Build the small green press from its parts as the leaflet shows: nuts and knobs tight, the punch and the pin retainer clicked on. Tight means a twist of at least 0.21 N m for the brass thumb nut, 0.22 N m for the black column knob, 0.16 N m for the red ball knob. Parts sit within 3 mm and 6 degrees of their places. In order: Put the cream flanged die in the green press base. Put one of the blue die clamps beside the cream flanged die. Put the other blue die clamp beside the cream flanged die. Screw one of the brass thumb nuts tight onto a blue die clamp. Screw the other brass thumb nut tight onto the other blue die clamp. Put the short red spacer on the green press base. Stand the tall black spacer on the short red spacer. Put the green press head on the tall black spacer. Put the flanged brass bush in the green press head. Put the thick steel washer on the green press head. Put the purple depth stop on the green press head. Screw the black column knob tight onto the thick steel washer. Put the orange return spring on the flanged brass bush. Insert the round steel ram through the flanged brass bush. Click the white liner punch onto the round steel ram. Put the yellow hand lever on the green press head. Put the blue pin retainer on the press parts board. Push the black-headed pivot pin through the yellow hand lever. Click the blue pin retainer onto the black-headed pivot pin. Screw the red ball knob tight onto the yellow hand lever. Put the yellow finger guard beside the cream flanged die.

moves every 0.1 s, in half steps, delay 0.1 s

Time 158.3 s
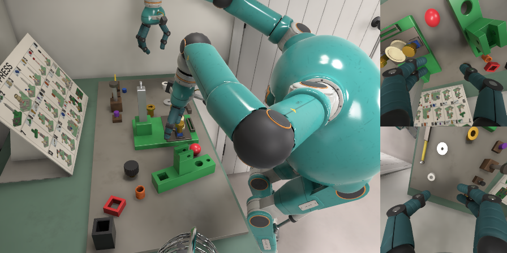C537 R472597499500600500421500439051t500465645i512534646m488534646e534557537 L492617404475597499489496401063t500541645i512460646m488460647e533568335

L468492434498440508500
L462492434498438508500
L458492434497438510500
L452492435495440510500
L448492433494440508500
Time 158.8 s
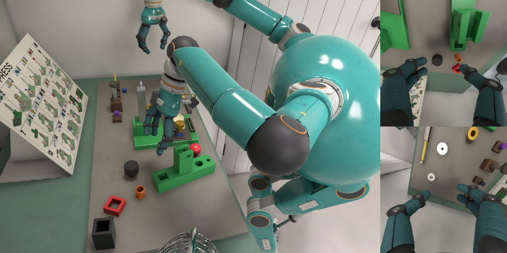C537 R472597499500600500421500439051t500465645i512534646m488534646e534557537 L482614385473595482544496410063t500541645i512460646m488460647e538568332

L446492433494440508500e485500511
L446492435492440508500e481500513
L444492435493440510500e475502517
L444496433495438510500
L453516440494446508500
